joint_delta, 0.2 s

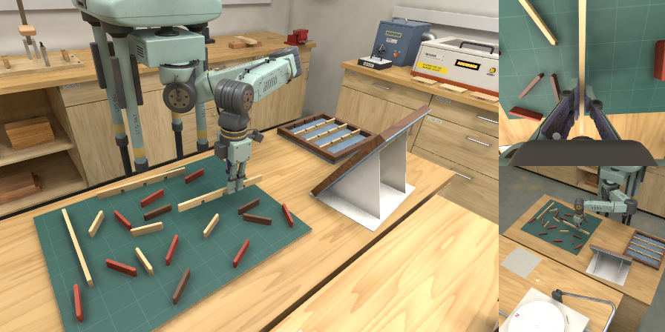R joints -55 108 80 120 -110 -89 26, 622 -62 64, 0 0 -100, -100 6 0, 7. Torso joints 616. Base. Camera 1146 -441 548, -65 53 -55, 61 79 4

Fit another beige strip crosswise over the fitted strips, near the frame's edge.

R412505476521483488477493 B500500500
